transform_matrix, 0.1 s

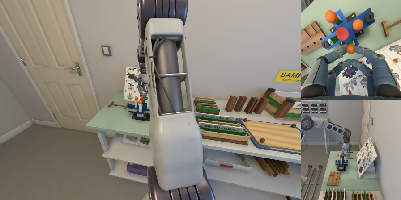R 734 -395 161, -1 0 -100, 100 -5 -1, 15, tips 19 -14 146, 18 17 146, -18 5 143, -18 -5 143. Base. Head -52 31. Camera 295 119 511, 52 -68 -51, -79 -61 0
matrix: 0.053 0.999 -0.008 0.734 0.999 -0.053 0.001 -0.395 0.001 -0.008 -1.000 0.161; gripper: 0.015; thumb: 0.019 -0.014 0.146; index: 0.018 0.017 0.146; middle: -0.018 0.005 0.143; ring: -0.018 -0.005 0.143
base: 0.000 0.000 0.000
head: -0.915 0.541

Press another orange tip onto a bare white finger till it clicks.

matrix: 0.053 0.999 -0.010 0.734 0.999 -0.053 -0.001 -0.395 -0.001 -0.010 -1.000 0.154; gripper: 0.001; thumb: 0.019 0.010 0.134; index: 0.018 -0.019 0.126; middle: -0.018 -0.019 0.127; ring: -0.018 0.020 0.127
